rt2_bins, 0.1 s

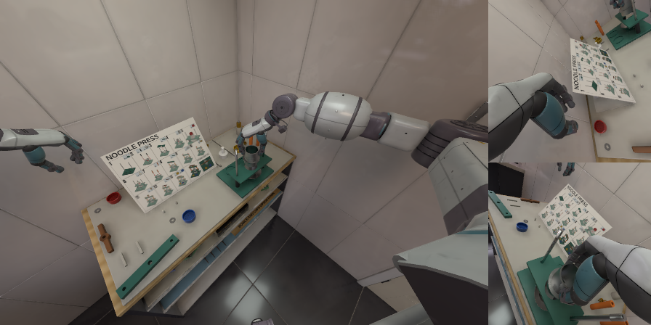R 662 -201 1034, 0 0 -100, 45 89 0, 56, tips 22 18 153, 34 95 155, 9 95 155. L 658 467 1134, 13 16 -98, -76 65 0, 31, tips 22 -32 153, 34 -83 154, 9 -84 155. Base. Head -15 46. Camera 121 -21 1539, 67 -18 -72, -26 -97 0

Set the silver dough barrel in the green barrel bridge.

0 128 128 125 128 128 128 167 128 128 128 128 128 128 128 128 128 128 128 128 128 128 128 188 128 128 128 128 128 128 128 128 128 128 128 128 128 128
